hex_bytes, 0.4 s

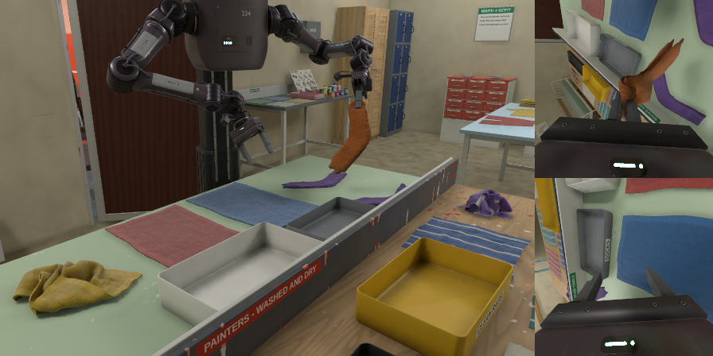R -27 364 1343, 45 82 -36, -75 57 34, 80. L 333 222 1499, -14 73 -67, 32 67 67, 7. Base. Camera 562, 0 31 95, 100 0 0

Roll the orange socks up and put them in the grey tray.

7CB7D681C9008284E945D87C60286F8A67D77DFF2F800800800
